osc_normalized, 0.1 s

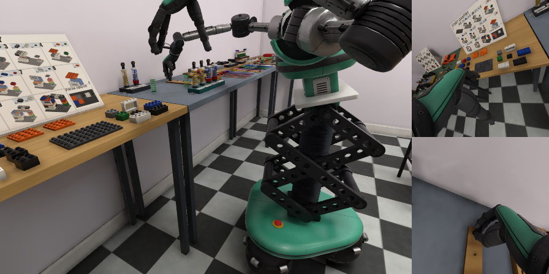R 751 -256 834, 0 0 -100, 83 -55 0, 4, tips 15 36 124, 23 56 125, 6 55 125, -10 40 63, -21 39 57. L 362 432 1021, -1 -1 -100, -98 -19 1, 96, tips 15 12 123, 21 -106 124, 4 -106 125, -13 -107 122, -28 -104 102. Base. Camera 139 951 1042, 29 -87 -41, -95 -30 -3

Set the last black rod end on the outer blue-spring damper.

[0.000, 0.000, 0.014, 0.000, 0.000, 0.000, 1.00, 0.000, 0.000, 0.000, 0.000, 0.000, 0.000, 0.000, 0.000, 0.000, 0.000, 0.000, -0.009, 0.000, 0.000, 0.000, 0.000, 0.000, 0.000, 0.000, 0.000, 0.000, -1.00, 0.000, 0.000, 0.000, 0.000, 0.000, 0.000, 0.000, 0.000, 0.000, 0.000, 0.000, 0.000, 0.000, 0.000, 0.000, 0.000, 0.000, 0.000]
